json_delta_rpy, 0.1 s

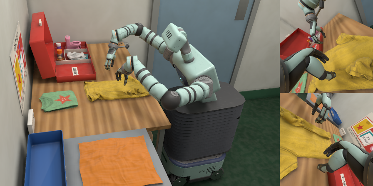R 616 -168 870, 3 -1 -100, 62 78 2, 35, tips 13 16 104, 18 63 105, 3 64 105. L 584 21 874, 1 -7 -100, -35 93 -7, 41, tips 13 -13 105, 18 -66 105, 4 -67 105. Base. Camera 917 1317 1671, -27 -79 -55, -96 28 7

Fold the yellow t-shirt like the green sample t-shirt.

{"right": {"position": {"x": 11.3, "y": 3.5, "z": -0.2}, "rotation": {"roll": 0.1, "pitch": -0.8, "yaw": 2.7}, "grip": 0.40, "thumb": {"thumb_x": 0.0, "thumb_y": -2.2, "thumb_z": 0.0}}, "left": {"position": {"x": -5.8, "y": 5.4, "z": -1.5}, "rotation": {"roll": -1.1, "pitch": -0.1, "yaw": -3.5}, "grip": 0.51}}
